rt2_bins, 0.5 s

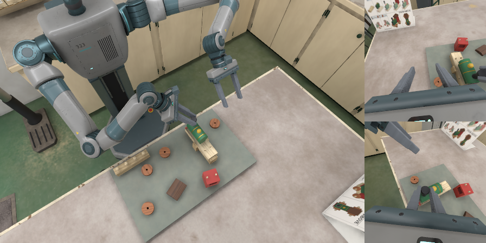R 585 198 190, 38 54 -75, 83 -56 1, 28. L 618 389 223, 66 0 -75, 0 -100 0, 71. Base. Camera 937 -65 1008, -40 24 -88, 55 83 -3

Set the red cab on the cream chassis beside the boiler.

0 128 128 128 129 128 128 155 128 128 128 128 128 128 114 128 128 128
